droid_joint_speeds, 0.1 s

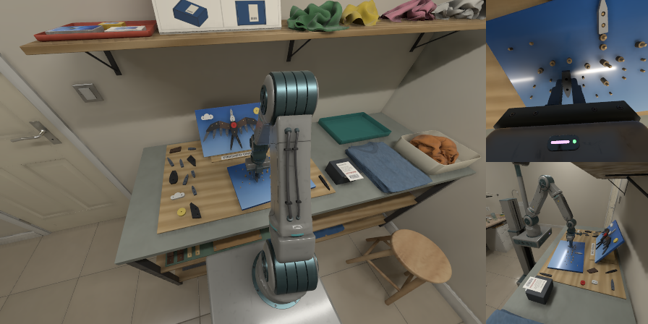R joints 9 30 0 120 0 30 -6, 483 -65 881, -1 0 -100, -6 -100 0, 17. Torso joints 532. Base. Head -14 47. Camera 0 130 1543, 66 -17 -73, -25 -97 0

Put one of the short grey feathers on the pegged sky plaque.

[-0.01, 0.05, 0.00, 0.02, 0.00, -0.07, 0.01, 1.00, 0.000, 0.000, 0.000, 0.00, 0.00, 0.00]
